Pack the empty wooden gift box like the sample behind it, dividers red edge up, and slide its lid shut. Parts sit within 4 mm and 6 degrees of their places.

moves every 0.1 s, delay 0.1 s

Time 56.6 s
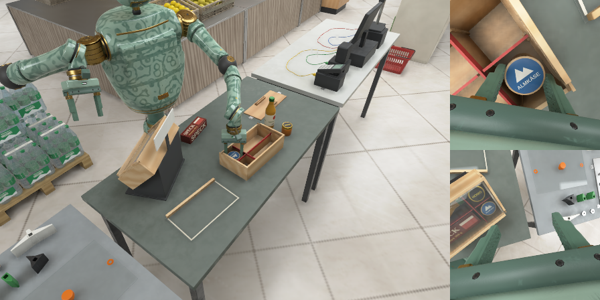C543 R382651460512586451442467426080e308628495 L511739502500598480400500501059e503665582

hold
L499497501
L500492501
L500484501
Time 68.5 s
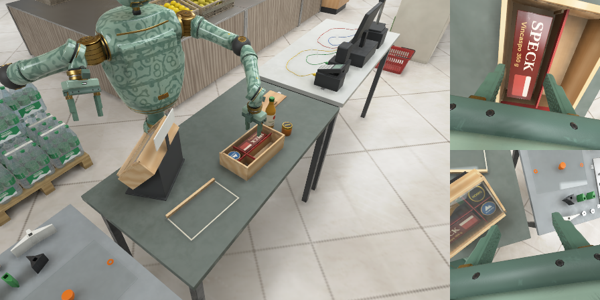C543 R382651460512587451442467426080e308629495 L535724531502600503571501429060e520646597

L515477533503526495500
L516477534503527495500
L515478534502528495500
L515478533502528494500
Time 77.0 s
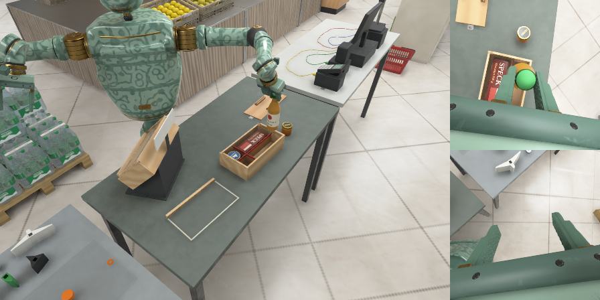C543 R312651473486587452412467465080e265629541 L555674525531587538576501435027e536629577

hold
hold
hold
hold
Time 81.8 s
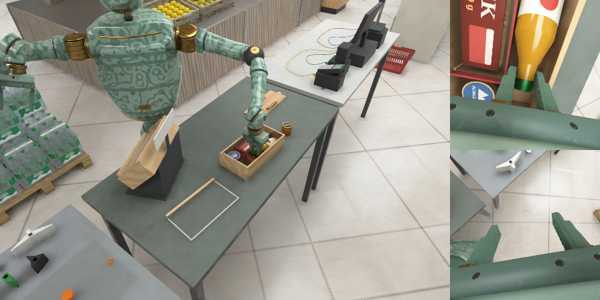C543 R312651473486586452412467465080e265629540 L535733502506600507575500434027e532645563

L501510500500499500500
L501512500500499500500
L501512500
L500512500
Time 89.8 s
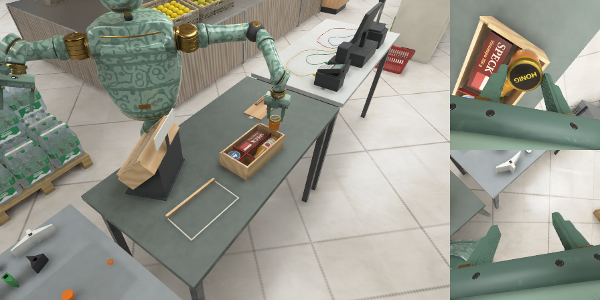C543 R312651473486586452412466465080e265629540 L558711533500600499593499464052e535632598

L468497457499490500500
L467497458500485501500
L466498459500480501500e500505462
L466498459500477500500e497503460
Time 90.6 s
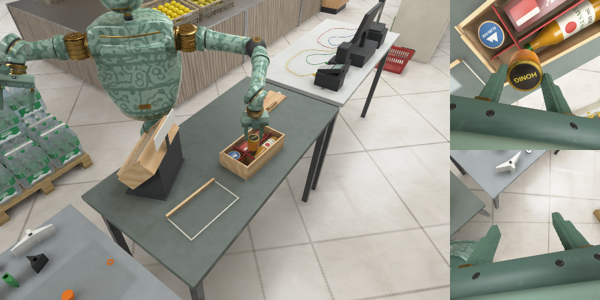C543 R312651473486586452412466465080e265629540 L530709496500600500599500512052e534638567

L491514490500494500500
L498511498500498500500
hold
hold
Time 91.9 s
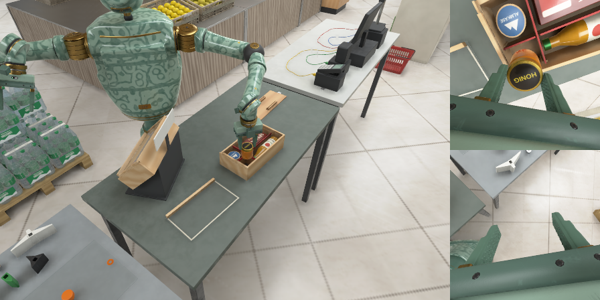C543 R312651473486586452412467465080e265629540 L525714490500600500597500526052e532640560

L500514500
L500520500
L500523501
L500523501
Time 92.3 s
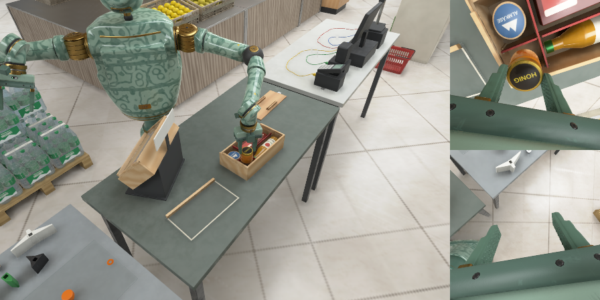C543 R312651473486586452412467465080e265629541 L525721490500600500597500526052e531643558

L500517500
L500510500
hold
L499500501
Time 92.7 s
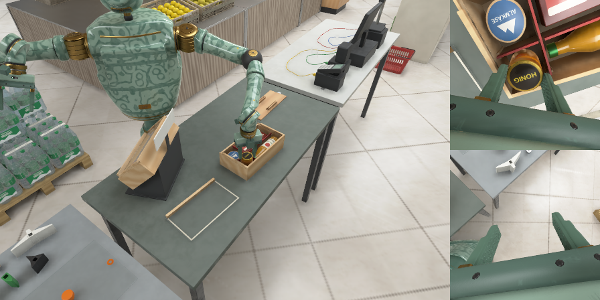C543 R312651473486586452412467465080e265629540 L525728490500600500597500526052e530646557

hold
hold
L500501500
L500504500
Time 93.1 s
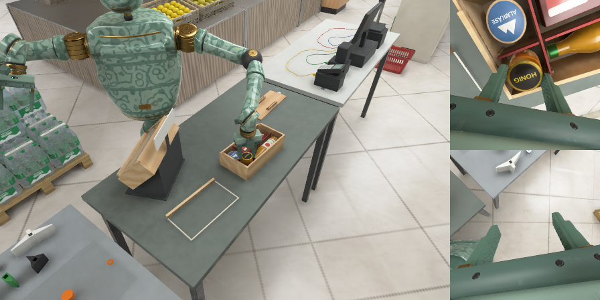C543 R312651473486586452412467465080e265629540 L525728490500600500597500526052e530646557

L500508500
L500512500
L500513500
L500513501
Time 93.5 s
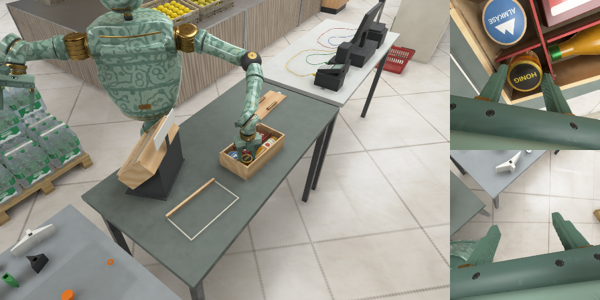C543 R312651473486586452412467465080e265629540 L525733490500600500597500526052e529648556

L500509500
L500506501
hold
hold
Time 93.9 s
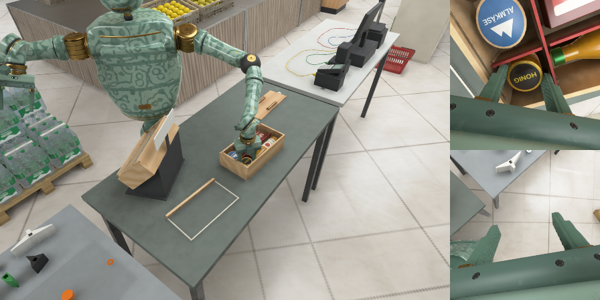C543 R312651473486586452412467465080e265629540 L525737490500600500597500526052e528650555

L500499500
hold
L500500500500500500510
L500500500500500500503
L500499500
L500495500
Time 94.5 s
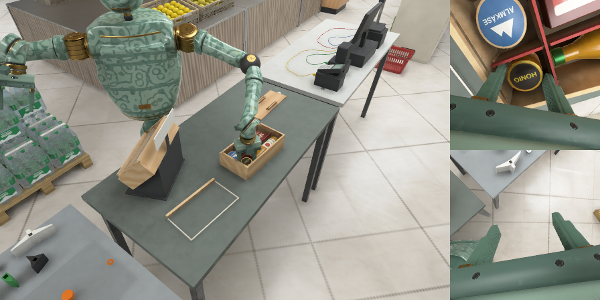C543 R312651473486586452412467465080e265629540 L525737490500600500597500526055e528650555

L500489500
L500480501
L499473501
L495470499499502499500
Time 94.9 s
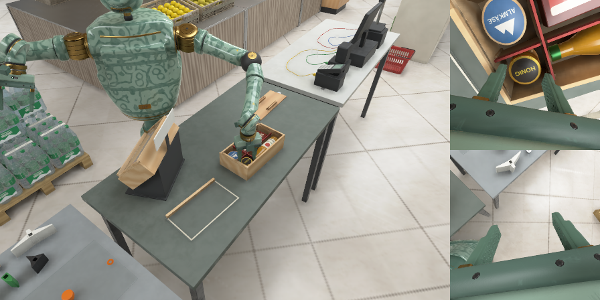C543 R312651473486586452412467465080e265629540 L525731490500600500597500526055e529648556

L490473497497505498500e504487503
L478480492494510496500
L466487488491514494500
L458492486489517493500
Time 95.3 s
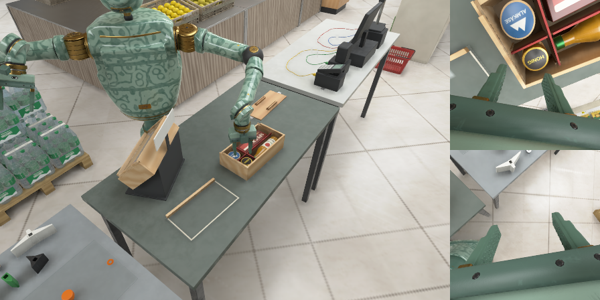C543 R312651473486586452412467465080e265629540 L518721487505600493599496515055e531643558

L454494485488519492500
L453496485488520492500
L454497484489521494500
L454500483493522496500
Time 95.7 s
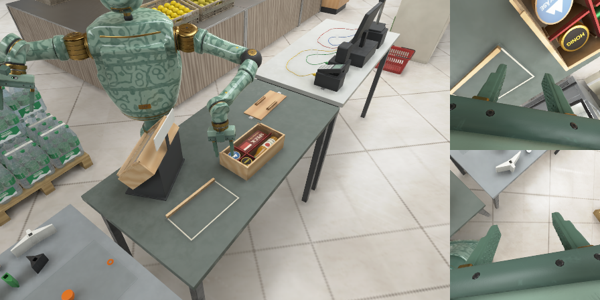C543 R312651473486586452412467465080e265629540 L498718480512596474598484488055e529645554

L455505481496523499485e486507476
L460512476499523503500
L466516472501522506500
L471520466503520509500
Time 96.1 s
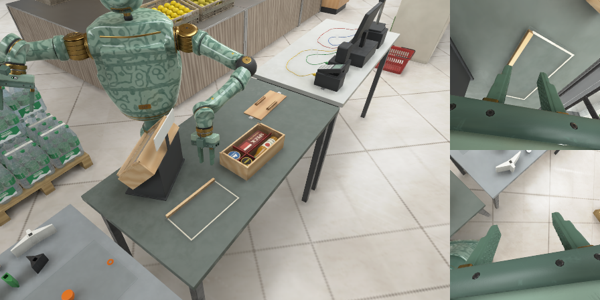C543 R312651473486586452412467465080e265629540 L480722471501594467588484456040e523648544

L476523463503519511500
L480525466502515511500
L484526473501510508500
L490523483501506504500
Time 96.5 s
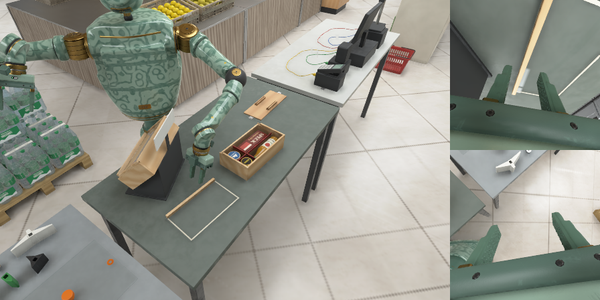C543 R312651473486586452412467465080e265629540 L469732456480594474576498435040e512656533

L495517492
L499509498
L500503500
hold
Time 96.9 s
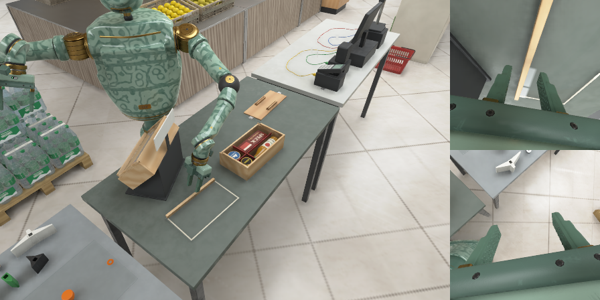C543 R312651473486586452412467465080e265629540 L467738453477594475573500432040e504661529

hold
L500502499
L500505499
L499510498
L497514496
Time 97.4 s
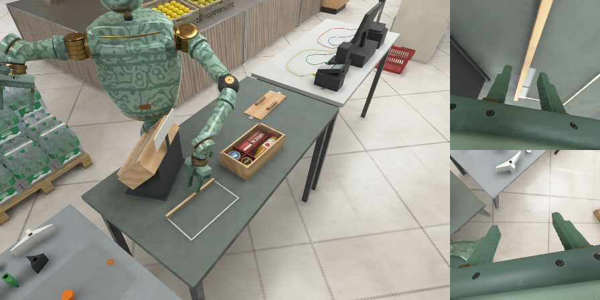C543 R312651473486586452412467465080e265629540 L467740452477594475573500432040e504662529

L496516495
L497516495
L498512497
L499507499
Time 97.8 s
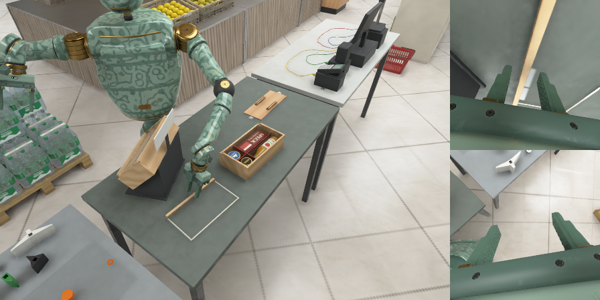C543 R312651473486586452412467465080e265629540 L466746450477594475573500432040e498666527

hold
L500501500
L500500500500499499460
hold
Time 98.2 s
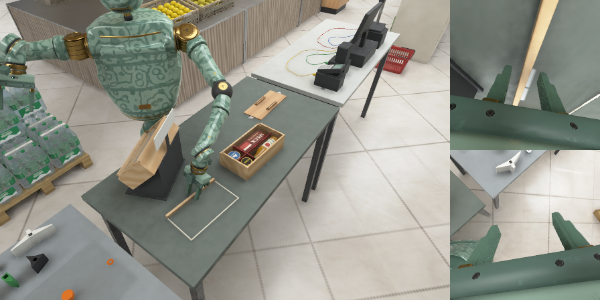C543 R312651473486586452412467465080e265629540 L466748450477594475573500432040e497667527

L500499500500500500500
hold
hold
hold
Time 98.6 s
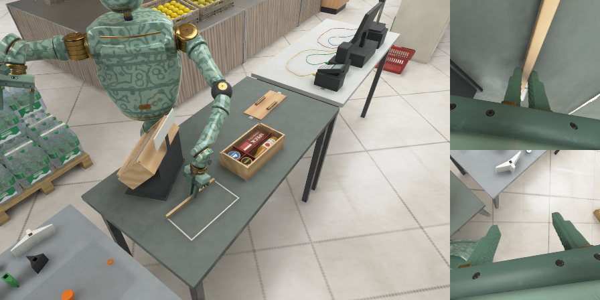C543 R312651473486586452412467465080e265629540 L466748450478594475574500433011e496667527

L500494500
L500488501
L501478503
L503470508500501500500
L507466516500504499500e527478510
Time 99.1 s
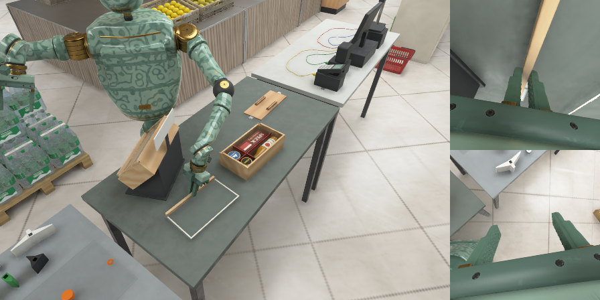C543 R312651473486587452412467465080e265629540 L466744450478594475574500433011e500665527

L511466525500505499500e532476516
L513465530501505500500
L512466532502506500500
L509469531501506501500
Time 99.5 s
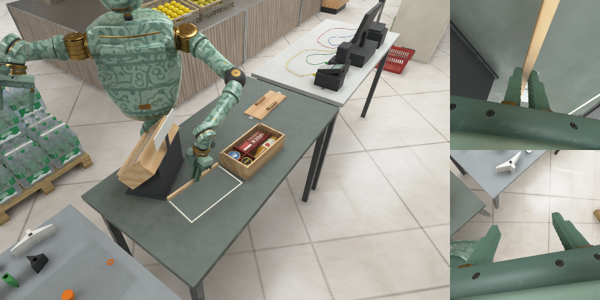C543 R312651473486586452412467465080e265629541 L470729460477595477570500428011e512655534

L505474529499505501500
L502484518
L500494507500501501500
hold
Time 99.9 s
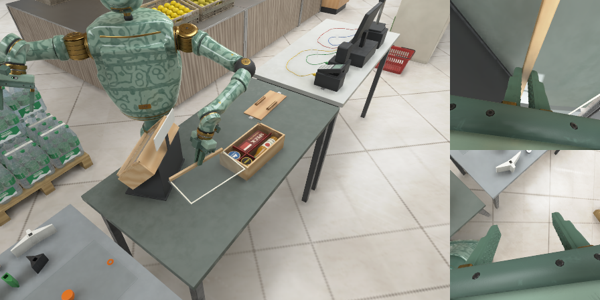C543 R312651473486586452412467465080e265629541 L472719471475594478565500424011e522649543

hold
hold
hold
B498501500
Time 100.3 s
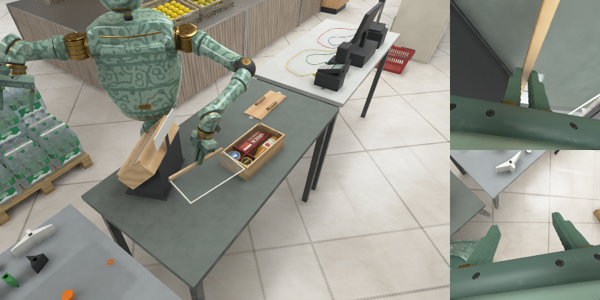C543 R312651473486586452412467465080e265629540 L472719471474594479565501424011e522649543

B493504500
B485509500
B477514500
B470518500
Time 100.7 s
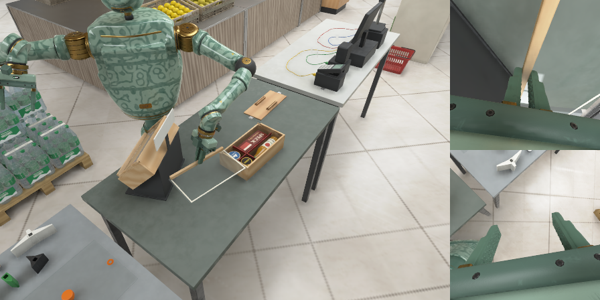C543 R313652475486587452412467465080e266629544 L473719474474594480565501424011e523649546

B465521500
B461524500
B457526500
L501499501 B455528500
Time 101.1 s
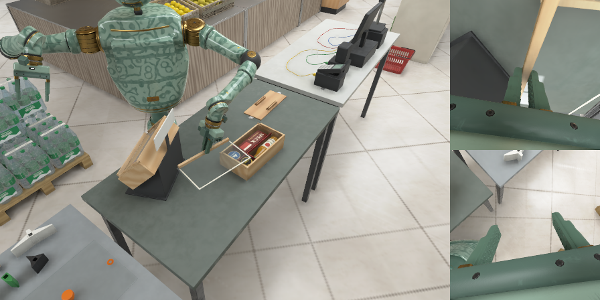C543 R320651492486587452412467465080e273629560 L480719490474594479565501424011e530649562

B454528500
B456527500
B458525500
B462523500
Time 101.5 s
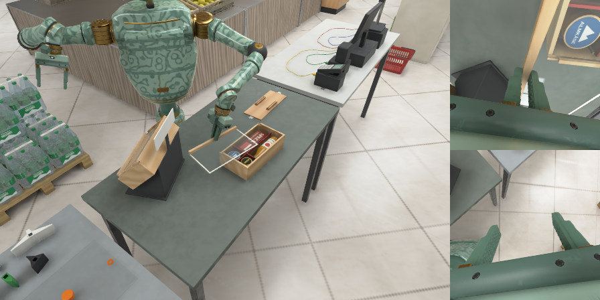C543 R329651514486586452412466465080e282629581 L489719512474594479565501424011e538649583

B467520500
B473516500
B480512500
B488507500
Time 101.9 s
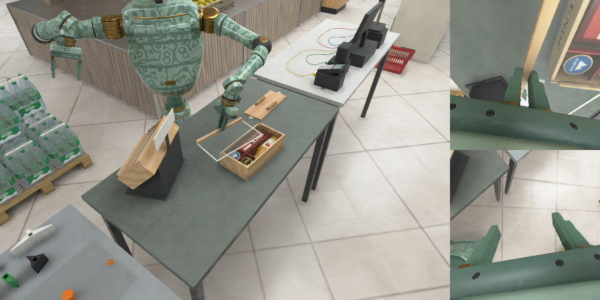C543 R335651530486586452412466465080e289629597 L496719528474594479565501424011e545649599

hold
hold
hold
hold
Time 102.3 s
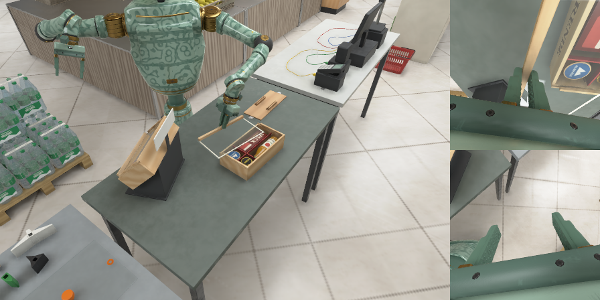C543 R336651533486586452412467465080e290629600 L497719531474594479565501424011e546649603

hold
L499499506497500500500
L497500512494500500500
L493503526491499500500
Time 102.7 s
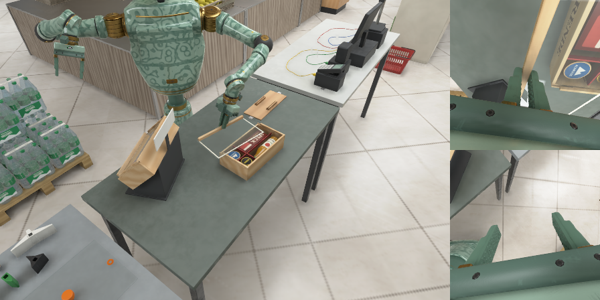C543 R337651533486586452412467465080e290629600 L497719531474594478565500424011e547649604

L490505539491497500500
L489504545497492499500
L492502541504488497500
L495508526505491497500
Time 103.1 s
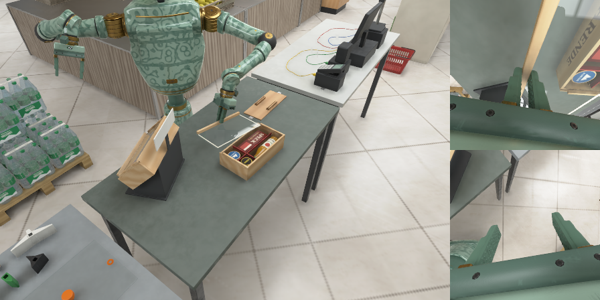C543 R337651533486586452412467465080e290629600 L493721546477591467570491429011e553650615

L498515511503496498500
L500511503
hold
L500499501
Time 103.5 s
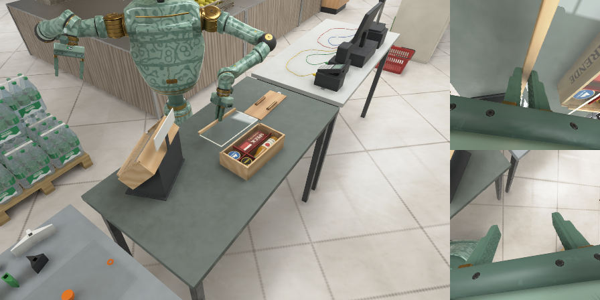C543 R336651532486587452412467465080e290629600 L492726553483594470575493435011e553652616

hold
L500499500500499500500
L500501500
L499503500501500501500
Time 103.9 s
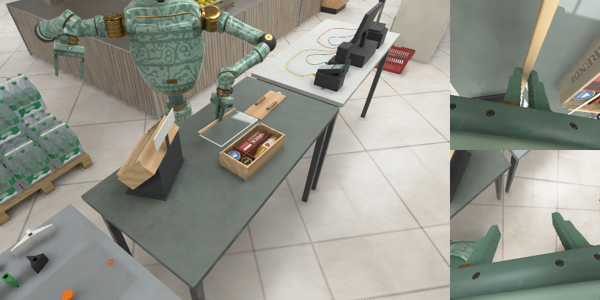C543 R336651532486586452412467465080e290629600 L492726553483594470576493435011e553652616

L499506501502500502500
L498507502503500502500
L499507501503500502500
L500505500502500502500
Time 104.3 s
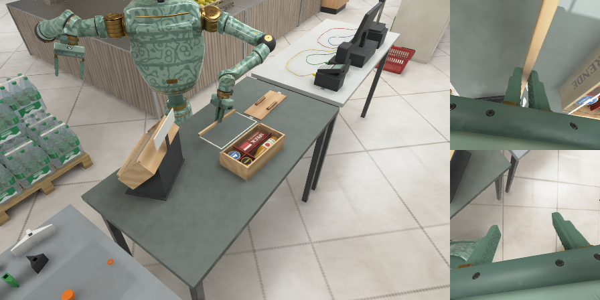C543 R336651532486586452412467465080e290629600 L491728553480594473576497435011e552653615

L500503500501500502500
L500501501
hold
hold
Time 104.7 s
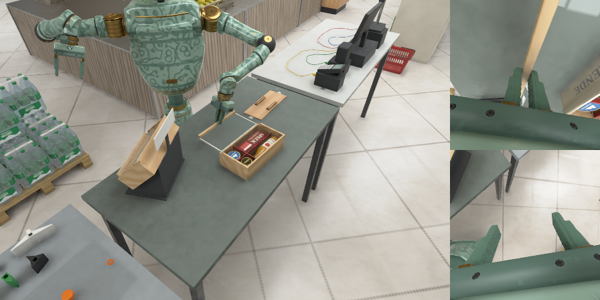C543 R336651532486586452412467465080e290629600 L491730553478594475576501435011e552654615

hold
L501500500500500501500
L502500498
L504500497
L505500496
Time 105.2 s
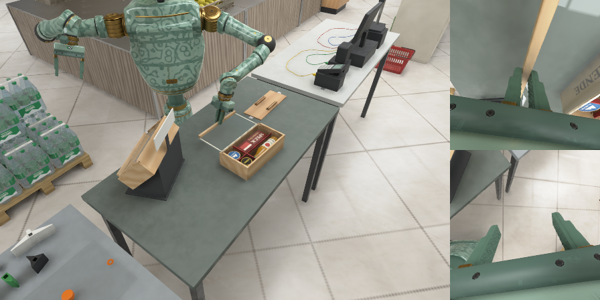C543 R336651533486586452412467465080e290629600 L492731553477594475576501435011e552654615

L507500495
L507500495
L506500495
L505499495501500500500
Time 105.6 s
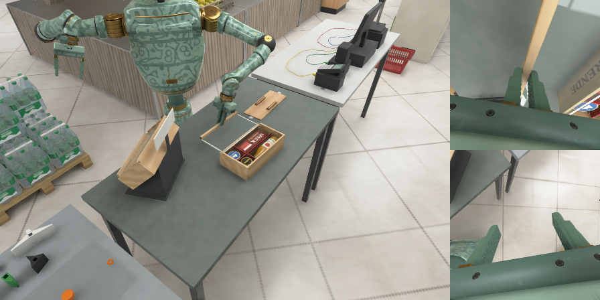C543 R336651533486586452412467465080e290629600 L494731551477594475576502435011e552654615

L504499497
L503500498
hold
hold
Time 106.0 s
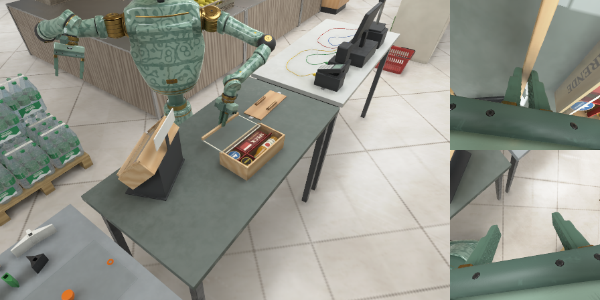C543 R336651532486586452412467465080e290629600 L496731549476594475576502434011e552653615

hold
L502500499500500500509
L505500497
L509499493
L512499489
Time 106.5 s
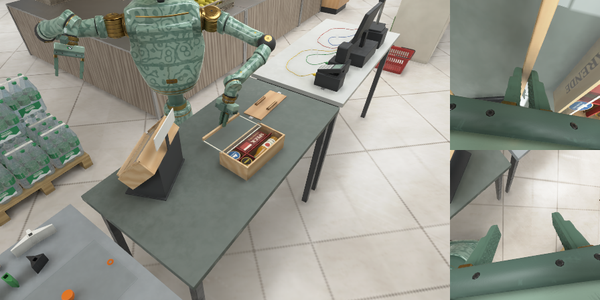C543 R336651533486586452412467465080e290629600 L497731548477594475576502435012e552653615

L514500488
L515500487500500499510
L516500486500500499505
L517500486
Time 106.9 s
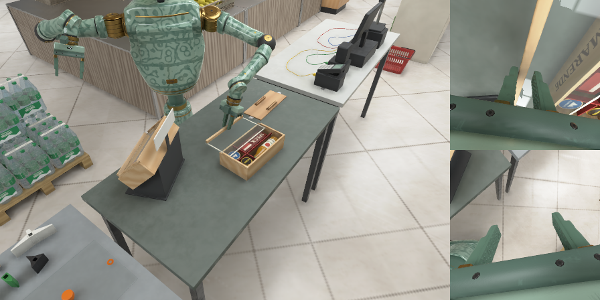C543 R336651533486586452412467465080e290629600 L502731544476594476575502434023e552653614

L517500486
L517500486
L516500487
L515500487
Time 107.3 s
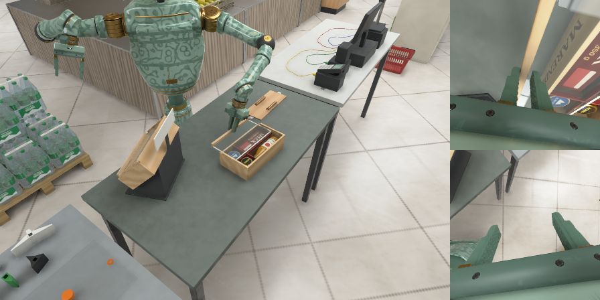C543 R336651533486586452412467465080e290629600 L510731537476594476575502434018e551653612

L515500487
L516500487
L514500488
L511500490
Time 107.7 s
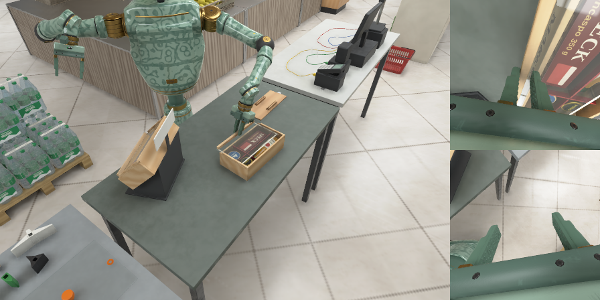C543 R336651533486586452412467465080e290629600 L516731532476594476575502434018e549654610

L508499493
L507499495
L504500497
L502500498
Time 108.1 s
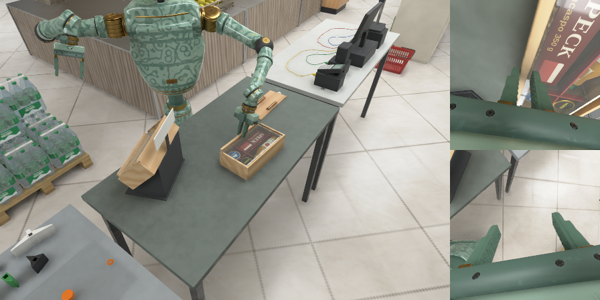C543 R336651533486586452412467465080e290629600 L520731528476594476575502434017e548654608

hold
hold
hold
L501500500499500500513
hold
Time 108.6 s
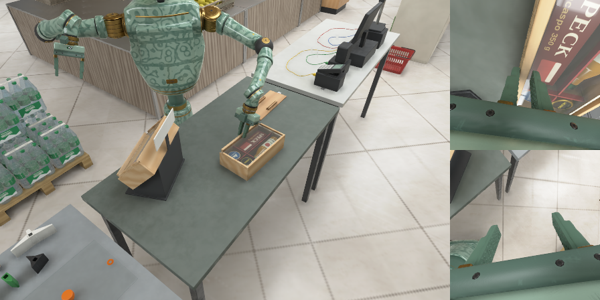C543 R336651533486586452412467465080e290629600 L520731528477594476575502434017e548654608

L500500501500500500500
hold
L499496500
L500491500e502492500
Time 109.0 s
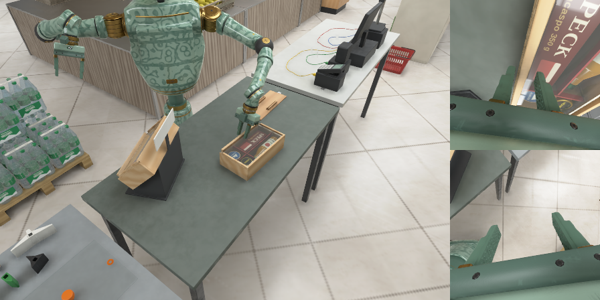C543 R336651532486586452412467465080e290629600 L521731528477594475575502434030e548654608

L500484502500500499500
L499475505500500498500
L497469513499499495540
L495467522499499491540
